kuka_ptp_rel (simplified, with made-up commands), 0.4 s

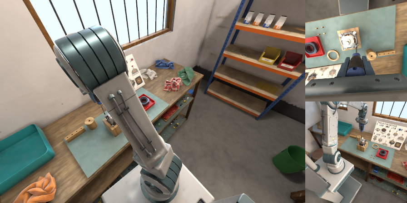R joints -22 20 -23 101 9 61 -7, 538 29 302, -1 -1 -100, -6 100 -1, 31. Torso joints 590. Base. Camera -14 100 781, 53 -43 -73, -63 -77 0

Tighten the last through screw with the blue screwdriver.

PTP_REL {A1 7.08, A2 -0.77, A3 9.01, A4 -0.01, A5 -3.92, A6 -0.78, A7 -42.19}
GRIP(21.4)
